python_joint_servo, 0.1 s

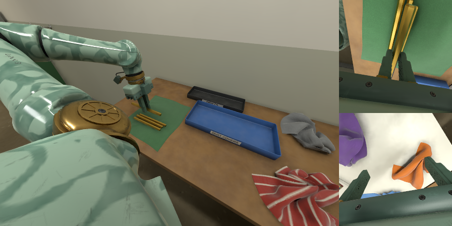R joints 123 94 -69 141 -120 148 173, 302 -361 182, 0 1 -100, 0 100 1, 110. L joints 74 132 -64 135 139 -83 -31, 271 458 98, 9 -16 -98, 84 53 -1, 14. Torso joints 175. Base. Head 62 42. Camera 183 74 413, 35 66 -67, 88 -47 0
right.servo_j([2.142, 1.633, -1.205, 2.460, -2.102, 2.590, 3.020])
right.gripper.move(0.110)
left.servo_j([1.295, 2.310, -1.115, 2.348, 2.433, -1.447, -0.548])
left.gripper.move(0.014)
torso.move(0.175)
base.move(0.000, 0.000, 0.000)
head.move(1.083, 0.734)

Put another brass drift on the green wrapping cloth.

right.servo_j([2.142, 1.634, -1.205, 2.460, -2.103, 2.590, 3.019])
left.servo_j([1.298, 2.247, -1.212, 2.317, 2.322, -1.378, -0.577])
left.gripper.move(0.009)
head.move(1.081, 0.734)
